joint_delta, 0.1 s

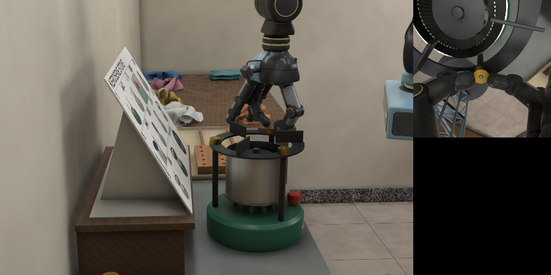R joints -70 19 -29 124 11 40 68, 430 355 1023, 2 -2 -100, 82 -57 3, 16, tips 0 -22 159, 30 107 171, 0 17 161, -30 100 174. Torso joints 522. Base. Camera 241 1598 1369, 25 -92 -29, -96 -27 0

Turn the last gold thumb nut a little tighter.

R465507459498521508600485t500518489i500500500m500471481r500498501 T499 B500500500
